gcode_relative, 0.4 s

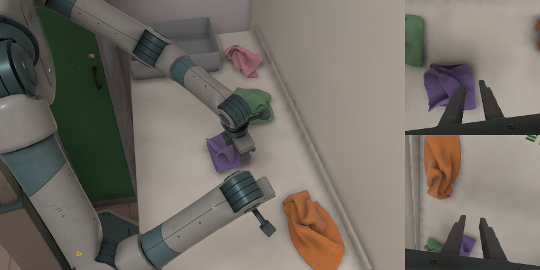R 532 -353 151, 28 37 -88, -95 -5 -32, 30. L 598 -129 82, 19 19 -96, 13 -98 -17, 30. Base. Camera 258 -855 1029, 20 65 -73, 95 -30 -1

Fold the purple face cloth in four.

T2 G91 G1 X5.8 Y8.2 Z-32.8 A0.0 B0.0 C0.0 S36.6
